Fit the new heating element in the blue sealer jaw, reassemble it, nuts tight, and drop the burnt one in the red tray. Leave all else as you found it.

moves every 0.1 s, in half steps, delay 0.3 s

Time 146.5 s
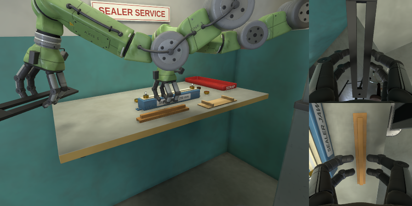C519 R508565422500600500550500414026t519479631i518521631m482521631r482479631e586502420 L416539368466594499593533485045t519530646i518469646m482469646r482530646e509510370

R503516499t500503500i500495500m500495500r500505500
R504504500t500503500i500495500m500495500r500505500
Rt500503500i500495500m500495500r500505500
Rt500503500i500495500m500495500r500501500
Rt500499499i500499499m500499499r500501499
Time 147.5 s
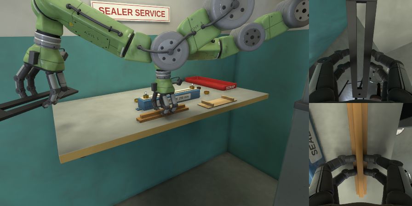C519 R507575421500600500550500414011t519485630i518512631m482513630r482486631e584503420 L416539368466594499593533485045t519530646i518469646m482469646r482530646e509510370

R504440502
R507430508501500503500
R509416525502500505500
R517412545502500508500
R523436576
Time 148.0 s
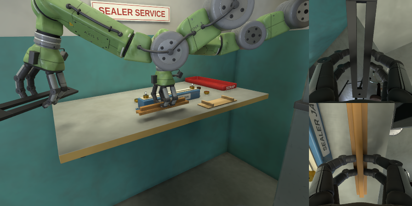C519 R507565421500600500550500414009t519486630i518512630m482512630r482487630e584502420 L416539368466594499593533485045t519530646i518469646m482469646r482530646e509510370

R531468600503500504500
R533488613
R531498612
R527506603500500496500
R523514585498500490500
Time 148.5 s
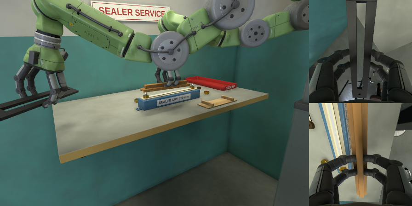C519 R512550440494600502550505414009t519486630i518512630m482512630r482487630e590500426 L416539368466594499593533485045t519530646i518469646m482469646r482530646e509510370

R517520554498498490500
R511524526498500495500
R507526508
R504524502e497516501 Le497498501
R503512499
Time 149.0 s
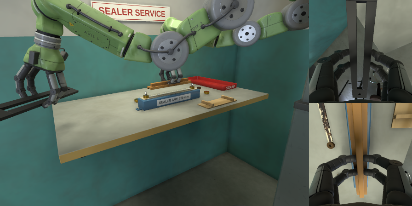C519 R517554461500600500551500414009t519486630i518512630m482512630r482487630e590499435 L416539368466594499593533485045t519530646i518469646m482469646r482530646e509510370

hold
hold
hold
hold
R504508497
R504518497500502500500
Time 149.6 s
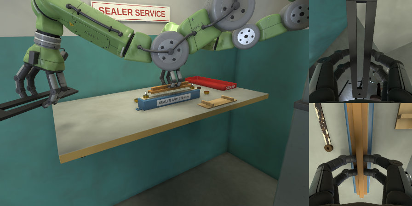C519 R517558462500600500550500414009t519486630i518512630m482512630r482487630e590502436 L416539368466594499593533485045t519530646i518469646m482469646r482530646e509510370

R504520497
R503514499
R503508499
R503502499t500504497i500492496m500491495r500510495
Rt500501500i500497499m500497499r500504499
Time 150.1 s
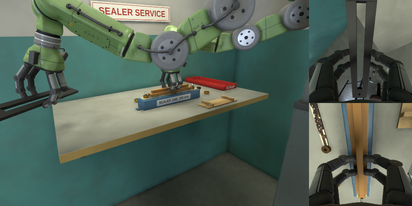C519 R517562462500600500550500413009t519486630i518512630m482512630r482487630e590503436 L416539368466594499593533485045t519530646i518469646m482469646r482530646e509510370

Rt500499500i500501500m500501500r500499500
Rt500499500
Rt500498500i500502500m500502500r500498500
Rt500498500i500502500m500502500r500498500
Rt500494500i500507500m500506500r500494500
Ri500508500m500507500r500493500
Rt500494501i500508501m500507501
Ri500504501r500495501
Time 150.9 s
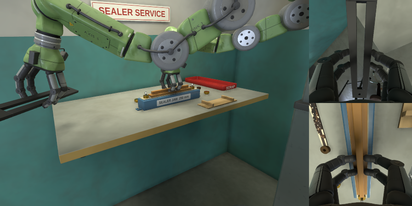C519 R517563462500600500550500413014t519484630i518514630m482515630r482485630e590503436 L416539368466594499593533485045t519530646i518469646m482469646r482530646e509510370

Rr500498501
Rr500500501
Ri500499500r500501501
Rt500502500i500498499m500499500r500501500
Rt500506499i500494498m500494498r500505498
R503496499t500507498i500492497m500492497r500507497
R503476499t500500504i500499503m500499503r500501503
